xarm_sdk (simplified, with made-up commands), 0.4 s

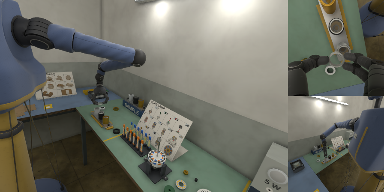R 465 -472 123, 1 -1 -100, -23 97 -1, 37, tips 0 -30 158, 15 29 160, -15 29 160. Base. Camera -833 -721 730, 93 -12 -36, -9 -99 10
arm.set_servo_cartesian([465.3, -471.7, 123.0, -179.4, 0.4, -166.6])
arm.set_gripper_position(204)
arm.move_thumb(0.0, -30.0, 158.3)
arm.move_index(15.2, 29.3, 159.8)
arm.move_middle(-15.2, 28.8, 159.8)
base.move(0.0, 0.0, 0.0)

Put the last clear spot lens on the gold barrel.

arm.set_servo_cartesian([380.2, -514.0, 115.0, -179.7, 0.2, -161.6])
arm.set_gripper_position(123)
arm.move_thumb(0.0, -25.3, 156.4)
arm.move_index(15.2, 25.7, 158.8)
arm.move_middle(-15.2, 25.3, 158.8)
